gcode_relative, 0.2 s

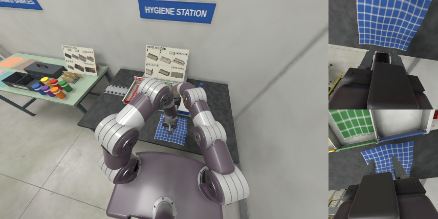R 560 18 126, 0 0 -100, -8 -100 0, 50. L 362 29 130, 0 0 -100, -8 -100 0, 50. Base. Camera 14 12 865, 57 9 -82, 16 -99 0

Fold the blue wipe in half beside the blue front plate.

T1 G91 G1 X-7.0 Y-4.6 Z-28.9
T2 G91 G1 X-6.7 Y-3.6 Z-29.2
